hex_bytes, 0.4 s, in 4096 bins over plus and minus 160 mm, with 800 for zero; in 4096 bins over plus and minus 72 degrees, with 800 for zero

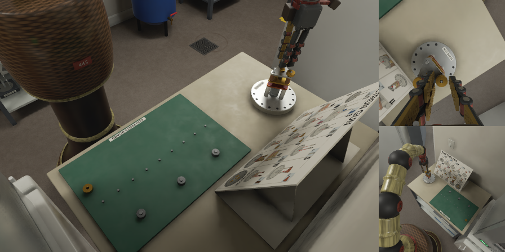R 302 511 686, -1 100 0, -18 0 98, 29. Base. Camera 666, 2 78 63, 100 -2 0

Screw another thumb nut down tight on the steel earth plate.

7FD8027DD7FD7FC2BCC7D800800800
